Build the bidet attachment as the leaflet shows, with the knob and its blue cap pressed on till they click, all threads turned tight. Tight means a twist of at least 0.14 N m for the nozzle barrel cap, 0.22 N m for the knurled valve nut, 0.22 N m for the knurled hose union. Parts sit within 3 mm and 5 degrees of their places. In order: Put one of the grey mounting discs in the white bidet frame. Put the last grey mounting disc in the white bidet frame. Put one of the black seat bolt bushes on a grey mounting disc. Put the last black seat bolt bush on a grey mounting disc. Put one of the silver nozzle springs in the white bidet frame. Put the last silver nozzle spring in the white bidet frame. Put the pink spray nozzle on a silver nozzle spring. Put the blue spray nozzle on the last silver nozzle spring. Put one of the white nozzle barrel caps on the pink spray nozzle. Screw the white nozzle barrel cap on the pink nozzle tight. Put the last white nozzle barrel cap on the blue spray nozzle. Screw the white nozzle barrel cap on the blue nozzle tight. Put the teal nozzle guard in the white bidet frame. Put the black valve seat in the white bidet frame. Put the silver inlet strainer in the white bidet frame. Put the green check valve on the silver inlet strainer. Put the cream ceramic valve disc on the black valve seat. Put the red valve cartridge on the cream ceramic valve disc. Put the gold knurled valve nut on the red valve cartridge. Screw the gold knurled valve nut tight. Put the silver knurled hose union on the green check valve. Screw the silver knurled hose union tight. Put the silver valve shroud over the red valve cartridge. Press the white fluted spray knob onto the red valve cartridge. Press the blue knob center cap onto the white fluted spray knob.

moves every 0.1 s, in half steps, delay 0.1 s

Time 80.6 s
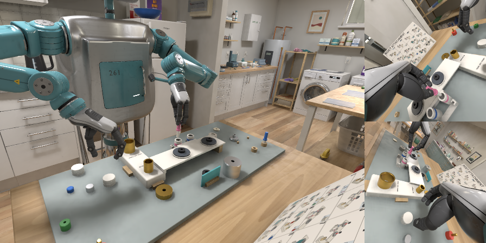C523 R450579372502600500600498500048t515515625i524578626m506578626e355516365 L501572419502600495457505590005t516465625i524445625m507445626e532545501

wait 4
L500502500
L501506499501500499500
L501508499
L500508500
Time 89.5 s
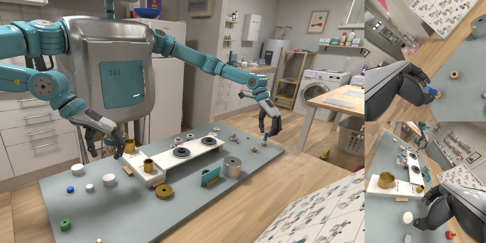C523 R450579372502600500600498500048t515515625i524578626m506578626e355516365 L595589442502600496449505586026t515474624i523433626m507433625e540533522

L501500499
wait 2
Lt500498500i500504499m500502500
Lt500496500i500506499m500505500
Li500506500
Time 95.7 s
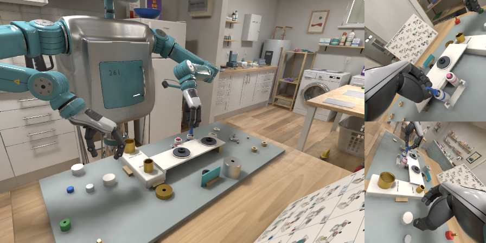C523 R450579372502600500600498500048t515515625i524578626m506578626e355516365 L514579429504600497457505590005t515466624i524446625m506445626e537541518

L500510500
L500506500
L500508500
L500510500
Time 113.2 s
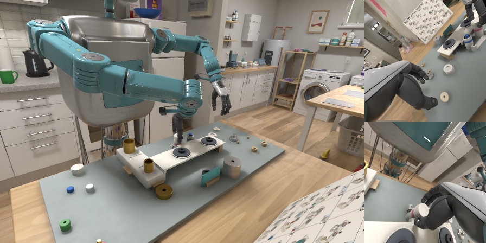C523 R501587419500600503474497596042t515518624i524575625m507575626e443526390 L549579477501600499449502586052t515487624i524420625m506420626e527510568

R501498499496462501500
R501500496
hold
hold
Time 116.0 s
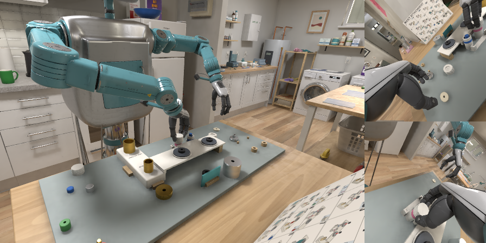C523 R501587419501600501561499579030t515523624i524568625m507568625e426519372 L549579477501600498449502586052t515487624i524420625m506420626e527511568

R499502499500554500500e497462494
R499502501501554501500e487508493
R499500501501554501500e479548493
R500500500500556500500
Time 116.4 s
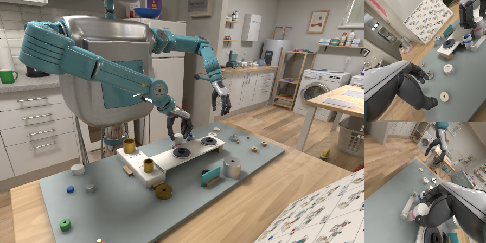C523 R501587419502600501585498553030t514523624i524568626m507568625e424512370 L549579477501600498449502586052t515487624i524420625m506420626e527511568

R500502500499572499500
R500502500499590499500
R501500499500598500500
R501500499500600500500
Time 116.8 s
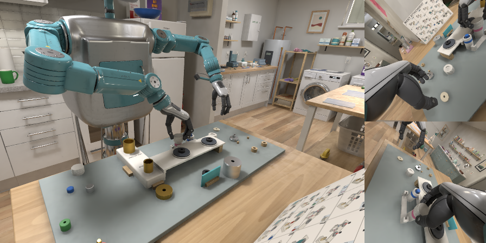C523 R501587419502600500600498507030t514523624i524568625m507569625e423524371 L549579477501600498449502586052t515487624i524420625m506420626e527511568

R500500500500602500500
R500502500500602500500e561528566
R500502500499600501500
R500500500499600501500e557524579
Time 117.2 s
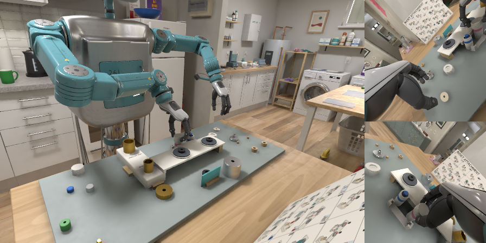C523 R502587419503600500572498430030t514523624i524568625m507568625e433534383 L549579477501600499449502586052t515487624i524420625m506420626e527511568

R497500500499600501500t503511498i500495499e554514579
R497502500500600503500e560476570
R499502501500600503500e561444563
R499500501499598501500e553442563
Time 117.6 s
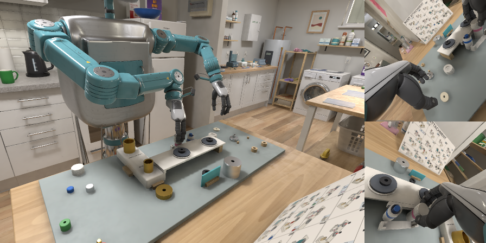C523 R502587419501600498506498400030t515523624i524568626m507568625e445534398 L549579477501600499449502586052t515487624i524420625m506420626e527511568

R499500501499586501500e536460557
R499500501501568501500e523478544
R499500501501538501500
R500500500500512500500
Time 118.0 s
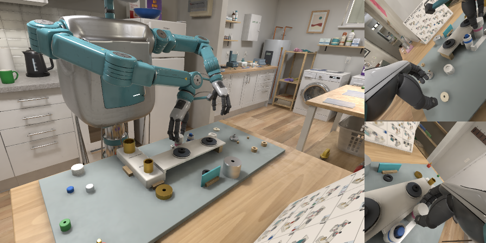C523 R501587419499600498445498416030t515523624i524568626m507568625e454525409 L549579477501600498449502586052t515487624i524420625m506420626e527511568

R500500500500502500500
hold
hold
Rt501509498i499496499m499496499
R499500501500498500500t500503500i500498500m500498500
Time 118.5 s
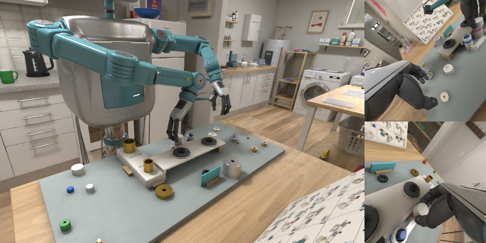C523 R501587419499600498440498420030t515523624i524568626m507568625e454525411 L549579477501600498449502586052t515487624i524420625m506420626e527511568

R499500501500496500500t500499500i500501500m500501500
R500500500500492500500i500501500
R500500500500474500500t500498500i500502500m500502500
R500500500500452500500t500498500i500502500m500502500e486504469
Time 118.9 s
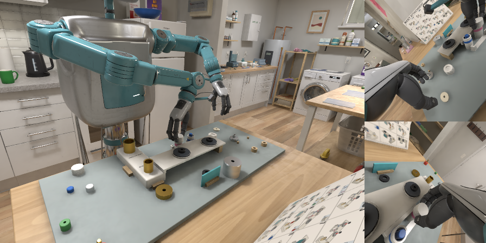C523 R501587419499600498443498418033t516521625i525570626m507569626e454525410 L549579477501600498449502586052t515487624i524420625m506420626e527511568

R500500500500426500500t500496500i500505500m500506500e477510450
R500502500500406500500t500498500m500505500e464520437
R500502500500398500500m500503500e454524430
R500500500500396500500i499501500e449518427
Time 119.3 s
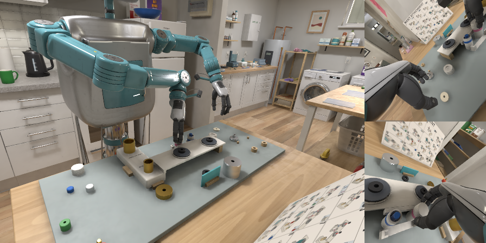C523 R501588419500600498502498400041t516519625i525575626m507575626e449527400 L549579477501600498449502586052t515487624i524420625m506420626e527511568

R500498500500396500500
R500500500500396500500
R500500500500396500500e443462427
R499500501501396501500
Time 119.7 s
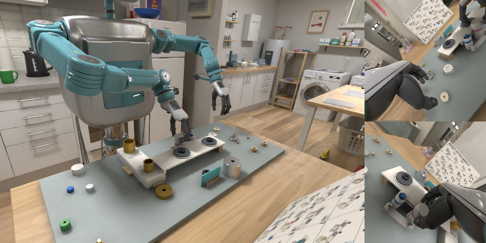C523 R502588419502600498572497431041t516519625i524575626m507575626e438527384 L549579477501600498449502586052t515487624i524420625m506420626e527511568

R499500499501396501500e443458441
R499502499501396501500
R500500500501404501500e472444471
R500500500503412500500
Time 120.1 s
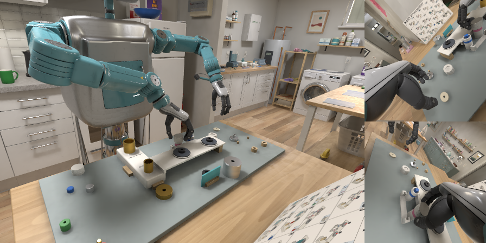C523 R501588420502600499600498502041t516519625i524575626m507575626e426518372 L549579477501600498449502586052t515487624i524420625m506420626e527511568

R501498499503426500500
R504498496503444500500
R506498494501458501500e518470513
R506498497500462500500e499518499
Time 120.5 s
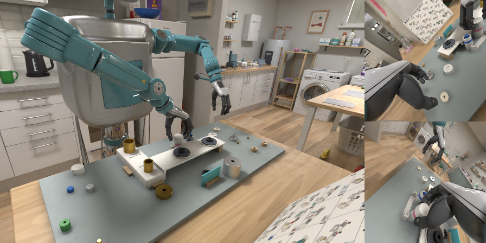C523 R501588419502600501586498550041t516519625i524575626m507575626e427505372 L549579477501600498449502586052t515487624i524420625m506420626e527511568

R503498500500460500500
R500500500500450500500e485580496
R500500500500434500500e493600510
R497502497500422500500
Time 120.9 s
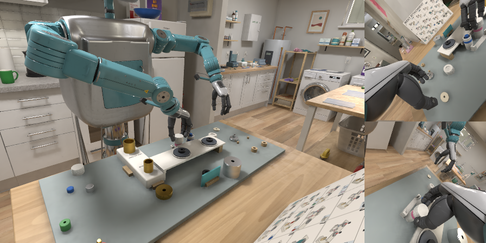C523 R501587419501600501564498577041t516519625i524575626m507575626e426514371 L549579477501600498449502586052t515487624i524420625m506420626e527511568

R499502499500410500500
R501500501499400499500
R501502501499396499500
R501500501497396500500
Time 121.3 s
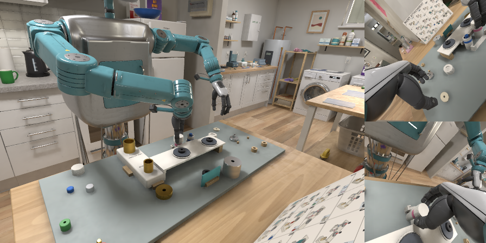C523 R501587419500600503501497600041t516519625i524575626m507575626e434526380 L549579477501600499449502586052t515487624i524420625m506420626e527510568

R500500500497414500500
R500498500497438500500
R501498499496464501500
R501500499
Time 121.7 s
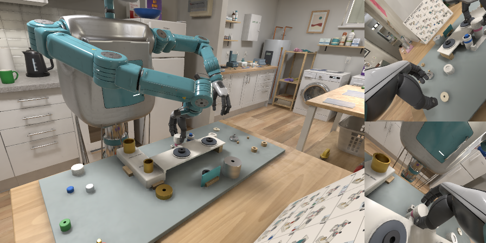C523 R501587420499600504447496585042t516518625i524575626m507575626e449525399 L549579477501600498449502586052t515487624i524420625m506420626e527510568

hold
hold
hold
hold
R501500499
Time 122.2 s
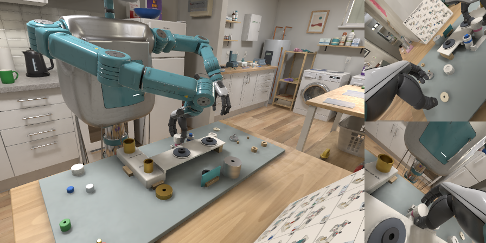C523 R501587419499600502445498584042t516518625i524575626m507575626e451525402 L549579477501600498449502586052t515487624i524420625m506420626e527510568

hold
R501500499
hold
hold
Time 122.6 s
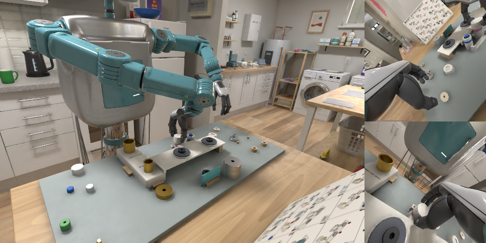C523 R501587419499600502445498584042t516518625i524575626m507575626e451525403 L549579477501600498449502586052t515487624i524420625m506420626e527510568

Rt499502500i500497500m500498500
Rt499506500i500494500m500494500
Ri500494500
Rt500505500i500493500m500494500
Rt500500499i500493500m500494500
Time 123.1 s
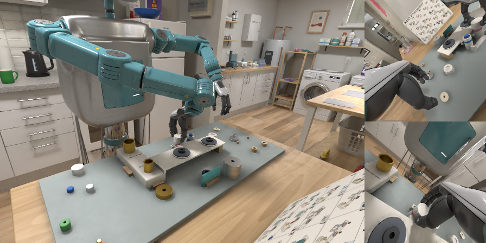C523 R501587419499600502445498584034t515522625i524570626m507570626e451525403 L549579477501600498449502586052t515487624i524420625m506420626e527510568

Rt500502499i500498499m500499499
Rt501507499i500498499m499498499
Rt501512498i499497498m499497498
Rt501513498i499495499m499495498
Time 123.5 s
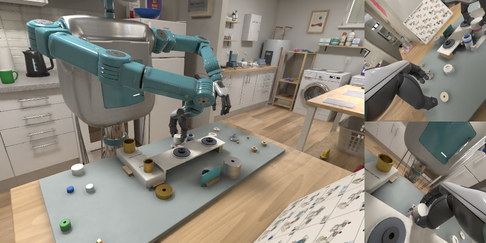C523 R501587419499600502445498584032t515522624i524568626m507569626e451525403 L549579477501600498449502586052t515487624i524420625m506420626e527510568

R500500500500510500500i499494499
R500500500500526500500
R500500500500546500500e460500433
R500500500500566500500
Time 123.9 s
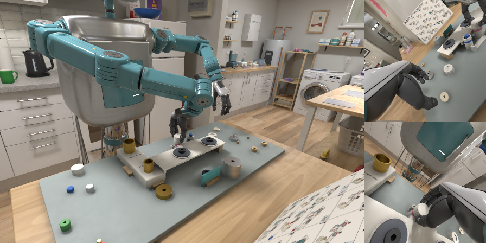C523 R501588419499600501453498588030t515523624i524568626m506569625e449525399 L549579477501600498449502586052t515487624i524420625m506420626e527510568

R500500500501584499500
R500500500501594499500e419504411
R500500500501598499500
R500500500501598499500e432478438
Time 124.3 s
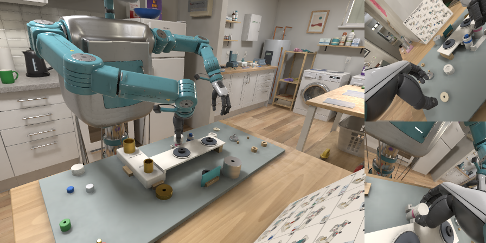C523 R501588419500600501510499600030t515524624i524568626m506569625e435526381 L549579477501600498449502586052t515487624i524420625m506420626e527511568

R500500500501586499500e454458455
R500500500501570499500
R501500499501562499500
R500500500501558499500
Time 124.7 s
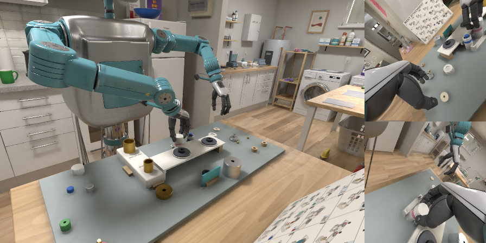C523 R501588419501600501567499574030t514524624i524568626m506569625e425518371 L549579477501600498449502586052t515487624i524420625m506420626e527511568

R499500501500556500500e487500493
R499500501501558501500e477552494
R500500500503562500500
R501502499500576500500
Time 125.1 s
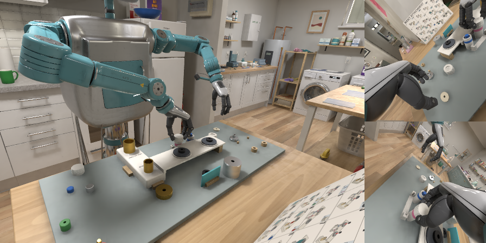C523 R501588419502600501592498540029t514524624i524568626m506569625e422518369 L549579477501600498449502586052t515487624i524420625m506420626e527511568

R501500499499592499500
R501500499499600499500
R501500499500602500500
R501500499500602500500
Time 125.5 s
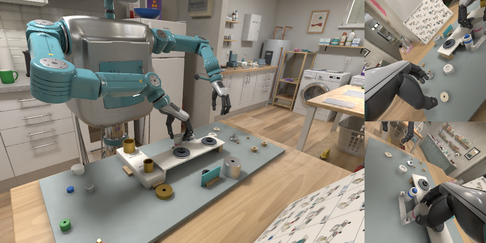C523 R501588419502600500599498487029t514524624i524568626m506569625e424530374 L549579477501600498449502586052t515487624i524420625m506420626e527511568

R501500499499600501500e563524567
R500500500499600501500
R500500500499600501500e555522580
R499500501499600501500e555502577
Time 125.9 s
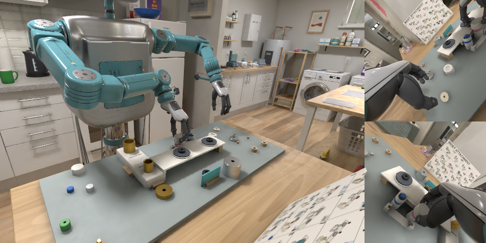C523 R502588419502600499564498423030t514523624i524568626m506569625e436538387 L549579477501600498449502586052t515487624i524420625m506420626e527511568

R499500501500600503500e564458566
R499500501500600503500e564432560
R497500500500598503500e554440562
R497500500500586503500e537460556
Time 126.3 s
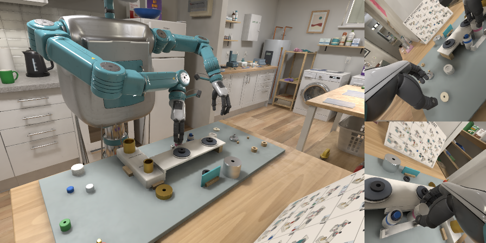C523 R502588419501600498486498401029t514524624i524568626m506569625e448531401 L549579477501600499449502586052t515487624i524420625m506420626e527511568

R499498501500566503500e525478546
R499498501500536500500
R499500501500512500500
hold
